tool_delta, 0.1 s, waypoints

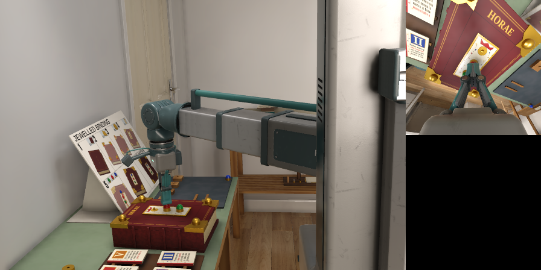R -120 408 1060, 0 100 0, -37 0 93, 0. Camera 510, -1 22 98, 100 5 0

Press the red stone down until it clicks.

R500500509500501500501
